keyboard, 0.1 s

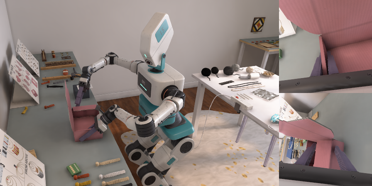R -370 789 1340, -14 60 -78, -16 77 62, 68. L -300 883 1119, -76 62 -20, -23 4 97, 13. Base. Camera 907, 2 46 89, 100 -4 0

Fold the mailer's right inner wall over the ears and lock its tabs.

R> f1 s1 i1 e1 j1 x6
